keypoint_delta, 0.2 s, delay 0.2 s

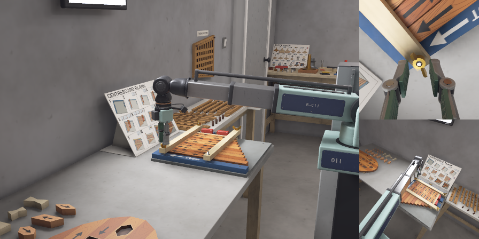R -65 488 1515, 0 100 0, 49 0 -87, 28. Base. Camera 1440, 0 26 97, 100 0 0

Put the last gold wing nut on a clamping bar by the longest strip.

R500493500500499500500499500 B500500500
